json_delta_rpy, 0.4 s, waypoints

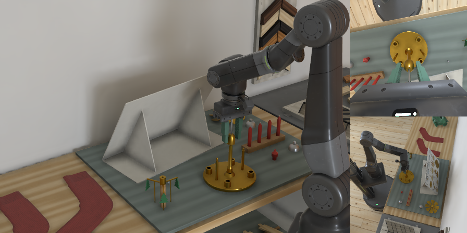R 403 -169 981, 0 0 -100, 56 83 0, 36. Camera -128 1289 1806, 40 -80 -44, -90 -44 -1

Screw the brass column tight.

{"arm": {"position": {"x": 0.1, "y": 0.4, "z": 0.0}, "rotation": {"roll": 0.0, "pitch": 0.1, "yaw": -0.4}, "grip": 0.00}}
